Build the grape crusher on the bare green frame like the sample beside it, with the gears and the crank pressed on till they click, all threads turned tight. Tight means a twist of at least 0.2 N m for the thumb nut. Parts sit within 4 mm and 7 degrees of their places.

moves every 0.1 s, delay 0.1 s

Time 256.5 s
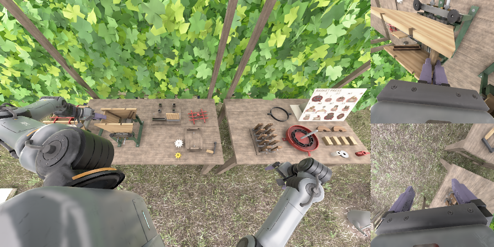C559 R613672271500600500446500584094e548628208 L355683368556579526418558499011e360582298 E557560

hold
hold
L500500500
hold
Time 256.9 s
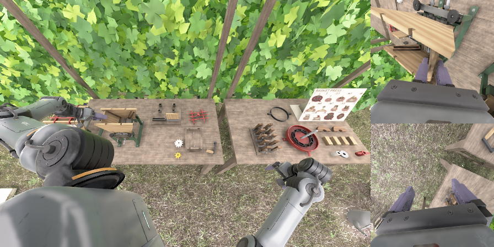C559 R613672271500600500446500584094e548628208 L356684368556579526418558499024e360582298 E557560

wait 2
L494491497
L489481495
L489471495
L495466497
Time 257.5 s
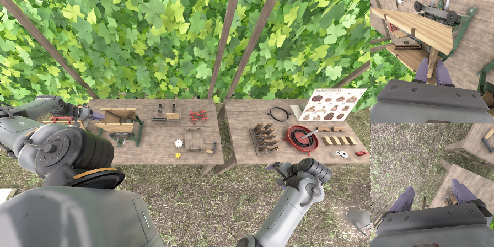C559 R613672271500600500446500584094e548628208 L354681367556579526418558499024e359580297 E557560

L498469499
L500478500
L501489500
hold
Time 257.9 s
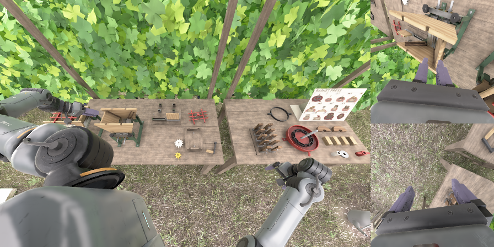C559 R613672271500600500446500584094e548628208 L351667366555579526418557499024e357571293 E557560

L500500500
hold
B501499499
L500500500 B508496489
B519490471
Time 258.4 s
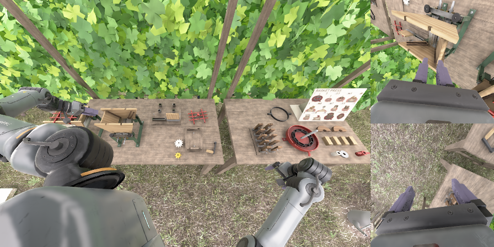C559 R613672270500600500446500584094e549628208 L352666366556579526418558499024e357570293 E557560

B529484455
B535480447
B534480449
B527485460
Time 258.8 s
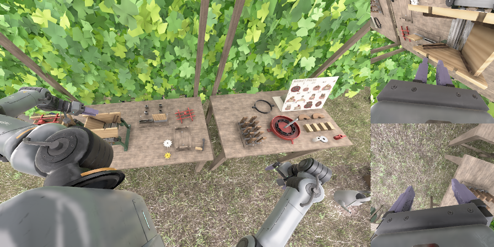C560 R616668266500600500448500586094e549624206 L358663369557579524418558502024e360567296 E557560

B514492478
B507497488
B513496480
B526492463
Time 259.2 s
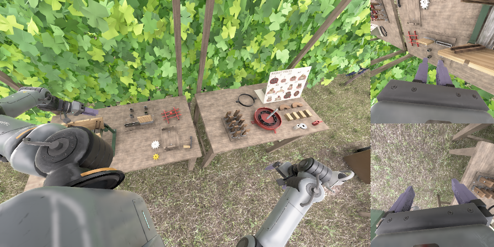C560 R617674271500600500447500585094e552629209 L356668369556579525418557500024e361572296 E557560

B536489450
B538488447
B533489453
B523493468
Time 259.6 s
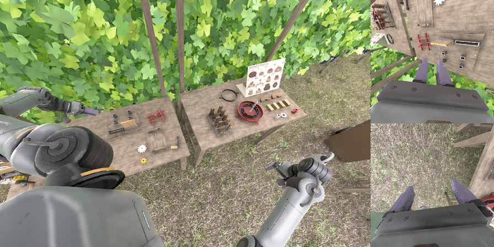C560 R616671267500600500448500586094e549627207 L357666371557579524418558502024e360570297 E557560

B509497487
hold
hold
hold
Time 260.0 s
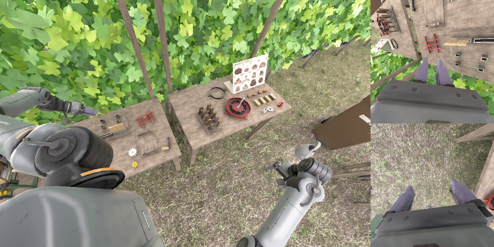C560 R618677267500600500446500584094e553633205 L357671363555579526418558499024e362575290 E557560

hold
hold
hold
R500502500 L500502500
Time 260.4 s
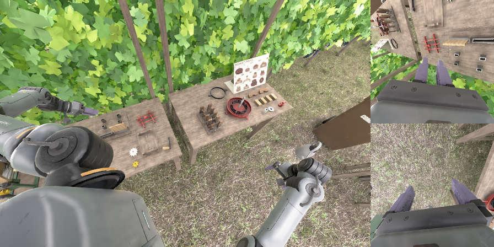C561 R619677267500600500446500584094e554633205 L357671364556579526418558500024e362575291 E557560

R500506500e500506500 L500506500e500506500
R500513500e500514500 L500512500e500513500
R500518500e500519500 L500518500e500519500
R500523500e500520500 L500523500e500522501
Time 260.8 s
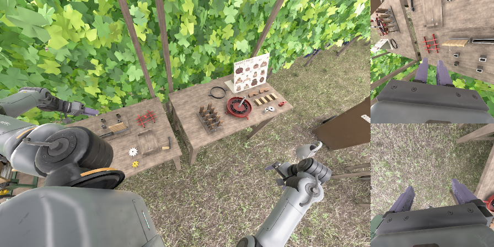C560 R619678267500600500446500584094e554634205 L357672364556579526418558500024e362577291 E557560

R500525500e500521500 L500525500e501523501
R500523500e500522500 L500524500e500523501
R500522500e500522500 L500523500e500522500
R500521500e500521500 L500521500e500521500
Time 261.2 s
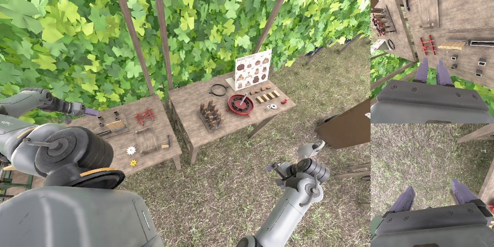C560 R616674269500600500445500584094e551630206 L354669363556579526418558499024e359574291 E557560

R500521500e500521500 L500520500e500521500
R500520501e500521500 L500520500e500521500
R500520500e500521500 L500521500e500520500
R500521500e500521500 L500521500e500521500
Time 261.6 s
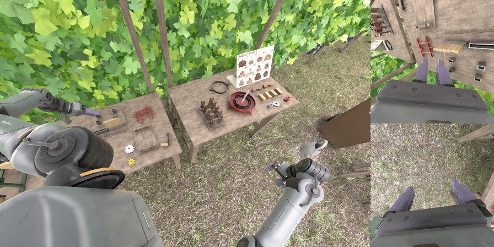C560 R617675270500600500446500584094e552630207 L355670365556579526418558500024e361574293 E557560

R500522500e500521500 L501522500e500522500
R500520500e500521500 L500520500e500520500
R500520500e500521500 L500520500e500520500
R500520500e500521500 L500520500e500520500
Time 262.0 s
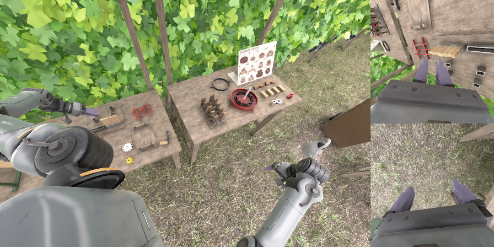C560 R613679271500600500447500585094e548633209 L353673370556579525418558500024e357577297 E557560

R500517500e500521500 L500517500e500519499
R500511500e500517501 L500511500e499514498
R500505500e500509500 L500505500
hold
